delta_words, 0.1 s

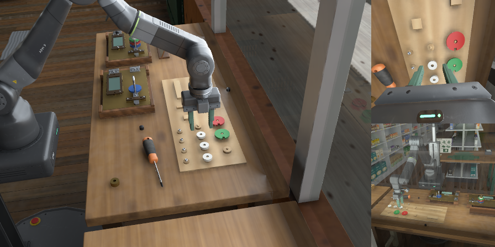R 15 764 980, 0 100 0, 99 0 15, 48. Base. Camera 815, -3 61 79, 100 4 0

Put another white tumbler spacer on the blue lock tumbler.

R left 1 down 7 near 2 tipaway 0 close 6
